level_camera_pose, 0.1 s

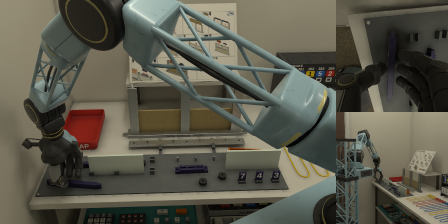R -334 719 799, 1 99 10, 12 -10 99, 18, tips 0 -22 176, 30 20 178, 0 20 179, -30 20 178. Base. Camera 761, -1 52 86, 100 1 0
R417680450501599510512490599018t500500500i500500500m500500500r500500500 B500500500

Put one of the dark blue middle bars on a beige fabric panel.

R417683450501599510512490599022t500498500i500501500m500502500r500501500
